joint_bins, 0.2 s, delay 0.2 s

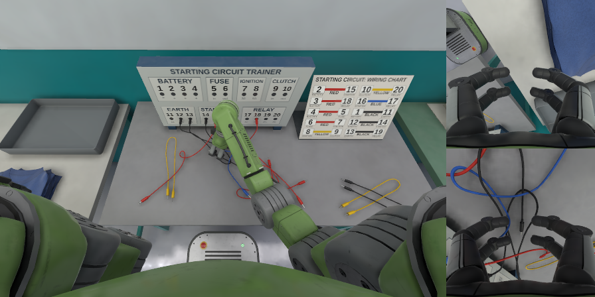R joints -25 1 42 64 50 -131 -79, 496 9 890, 4 6 -100, -88 47 0, 32, tips 19 -24 131, 18 24 131, -18 24 131, -18 -24 131. L joints 71 3 68 38 129 142 -62, 252 644 976, 6 -4 -100, 45 89 -1, 33, tips 19 25 131, 18 -24 131, -18 -24 131, -18 24 131. Torso joints 763. Base. Head 0 60. Camera 99 3 1593, 50 0 -87, 0 -100 0

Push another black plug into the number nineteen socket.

126 136 115 120 117 147 123 39 128 128 128 128 126 128 128 126 128 128 130 128 128 128 128 128 128 128 128 66 128 128 128 128 128 128 128 128 128 128 128 128 128 128 128 128 128 128
